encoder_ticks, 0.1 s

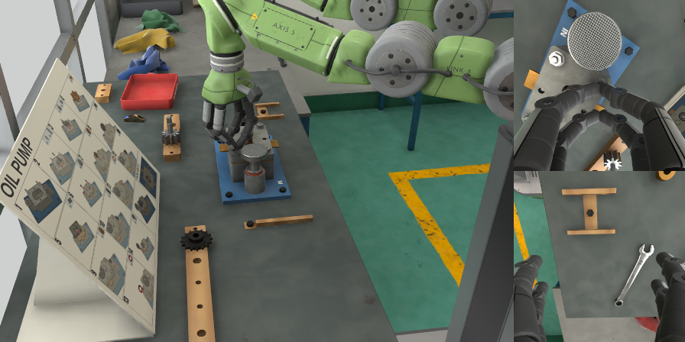R joints 33 -13 88 36 122 145 89, 444 -432 111, 0 0 -100, 100 1 0, 126, tips 18 -74 147, 18 74 146, -18 74 147, -18 -75 147. L joints -32 17 62 25 48 -132 -70, 529 -79 92, 0 0 -100, 86 50 0, 0, tips 18 7 146, 18 -7 146, -18 -5 146, -18 6 146. Torso joints 832. Base. Camera 584 834 606, -10 -84 -54, -99 12 -2
2420,1899,3053,2457,3438,3696,3061,126,18,-74,147,18,74,146,-18,74,147,-18,-75,147,1688,2241,2757,2338,2598,546,1254,0,18,7,146,18,-7,146,-18,-5,146,-18,6,146,832,0,0,2048

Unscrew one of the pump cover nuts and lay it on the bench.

2420,1898,3055,2458,3438,3697,3061,126,18,-74,146,18,74,147,-18,74,147,-18,-74,147,1698,2240,2793,2281,2573,583,1512,0,18,-3,141,18,9,137,-18,10,138,-18,-10,138,832,0,0,2048
